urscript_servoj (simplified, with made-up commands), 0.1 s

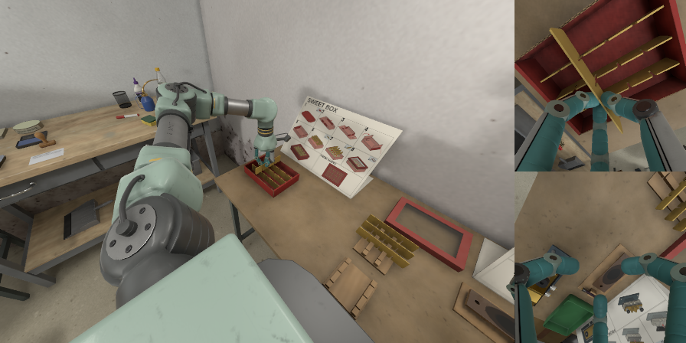R joints 92 43 -77 110 143 -129 105, 461 -201 1040, 0 0 -100, 98 17 0, 53, tips 0 -35 136, 30 18 136, -30 17 136. L joints 109 70 -123 91 122 -87 134, 459 497 919, 2 -1 -100, 1 -100 1, 2, tips 0 10 147, 7 -5 147, -7 -5 147. Torso joints 370. Base. Head 52 43. Camera 77 67 1410, 45 57 -69, 79 -62 0
right: servoj([1.6062, 0.7433, -1.3406, 1.9195, 2.4961, -2.2597, 1.8310])
right: rq_move(159)
right: set_thumb([0.000, -0.035, 0.136])
right: set_index([0.030, 0.018, 0.136])
right: set_middle([-0.030, 0.017, 0.136])
left: servoj([1.9049, 1.2265, -2.1513, 1.5806, 2.1311, -1.5217, 2.3321])
left: rq_move(252)
left: set_thumb([0.000, 0.010, 0.147])
left: set_index([0.007, -0.005, 0.147])
left: set_middle([-0.007, -0.005, 0.147])
set_torso([0.370])
set_base([0.000, 0.000, 0.0000])
set_head([0.9046, 0.7536])

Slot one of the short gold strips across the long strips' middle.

right: set_index([0.030, 0.017, 0.136])
right: set_middle([-0.030, 0.018, 0.136])
left: servoj([1.8877, 1.2218, -2.1526, 1.5766, 2.1213, -1.5047, 2.3254])
left: rq_move(255)
left: set_thumb([0.000, 0.004, 0.145])
left: set_index([0.004, -0.001, 0.145])
left: set_middle([-0.005, -0.001, 0.145])
set_base([0.000, 0.000, -0.0003])
